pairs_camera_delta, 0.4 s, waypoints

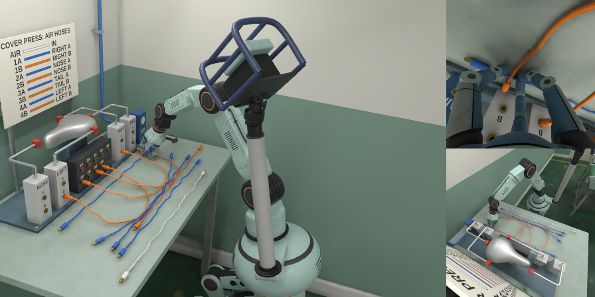R -344 22 1925, -41 71 57, -40 43 -81, 17, tips 0 -34 147, 5 3 146, -9 5 148. Base. Camera 919, 10 -89 -44

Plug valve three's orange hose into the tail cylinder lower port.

position x=-1 y=+2 z=+2 rotation rx=-0.1 ry=-0.1 rz=-0.1 grip=-9 thumb thumb_x=+0 thumb_y=+6 thumb_z=+0 index index_x=-1 index_y=-1 index_z=+0 middle middle_x=+5 middle_y=-3 middle_z=-1 | base forward=+0 left=+0 turn_left=+0.0
